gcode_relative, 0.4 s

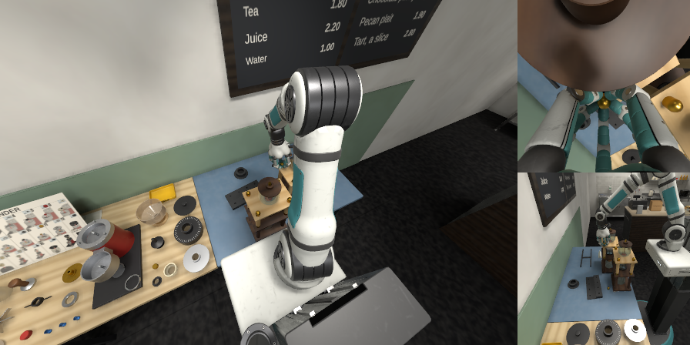R 474 -189 315, -12 -17 -98, 1 98 -18, 14, tips 0 -16 145, 16 -6 145, 10 11 144, -8 11 144, -13 -5 145. Base. Head -25 52. Camera 7 155 972, 56 -26 -79, -42 -91 0

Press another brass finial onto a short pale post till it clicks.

G91 G1 X1.4 Y-0.7 Z12.3 A0.0 B0.0 C0.0 S0.3
M100 (thumb) 0.0 -2.5 2.1
M100 (index) 4.1 -0.8 3.5
M100 (middle) 2.4 2.6 3.1
M100 (ring) -1.8 3.0 2.9
M100 (little) -3.7 -1.5 4.1
